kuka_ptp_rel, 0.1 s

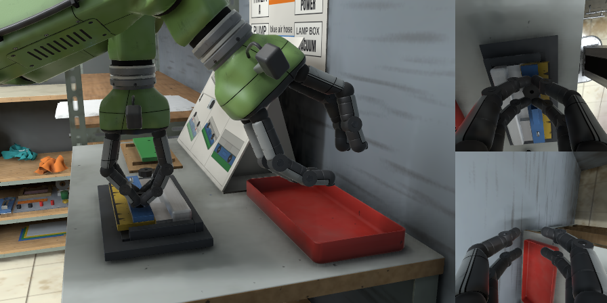R joints 20 -25 72 64 157 80 -40, 593 -391 1022, 64 -24 -73, -76 -4 -65, 30, tips 18 -23 147, 18 23 147, -18 23 147, -18 -23 147. L joints -47 21 21 67 125 142 160, 426 -168 931, 0 0 -100, -98 19 0, 0, tips 20 6 145, 18 -7 146, -18 -6 146, -18 8 146. Torso joints 785. Base. Camera 330 -816 1155, 32 91 -25, 94 -33 -2

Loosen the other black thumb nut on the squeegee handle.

L: PTP_REL {A1 -0.05, A2 -0.69, A3 1.28, A4 -0.84, A5 0.34, A6 -0.51, A7 -9.45}
L: GRIP(18.5)
L: SET_thumb({thumb_x -1.2, thumb_y 2.4, thumb_z -0.6})
L: SET_index({index_x 0.0, index_y -1.2, index_z -0.3})
L: SET_middle({middle_x 0.0, middle_y -1.8, middle_z -0.5})
L: SET_ring({ring_x 0.0, ring_y 1.9, ring_z -0.4})
